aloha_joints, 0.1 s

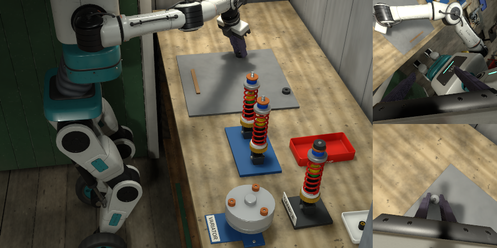R joints 91 -7 -111 50 -86 56 -151, 613 90 28, 30 18 -94, 51 -86 0, 29. L joints 144 35 -96 88 -20 104 -145, 276 92 466, -28 -31 -91, -51 -76 42, 128. Torso joints 345. Base. Camera 76 -1685 1124, 14 77 -62, 98 -18 -1
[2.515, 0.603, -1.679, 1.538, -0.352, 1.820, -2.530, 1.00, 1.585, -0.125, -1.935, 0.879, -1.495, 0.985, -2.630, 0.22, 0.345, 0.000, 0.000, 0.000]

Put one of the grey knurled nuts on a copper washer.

[2.516, 0.604, -1.679, 1.539, -0.351, 1.819, -2.529, 1.00, 1.598, -0.121, -1.930, 0.889, -1.491, 0.995, -2.628, 0.00, 0.345, 0.000, 0.000, 0.000]
